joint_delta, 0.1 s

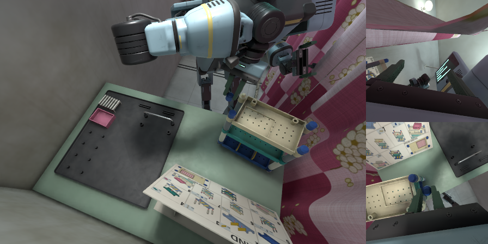R joints 148 38 -90 124 -72 106 -50, 385 -179 288, 23 -25 -94, -72 -69 1, 22. L joints -24 4 3 143 -12 51 104, 252 223 224, 55 -24 80, -81 9 58, 110. Torso joints 428. Base. Camera 682 -383 741, -45 6 -89, 20 98 -3

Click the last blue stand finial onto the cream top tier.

R504430508477519488544478 L500500499500499500500500 B500500500
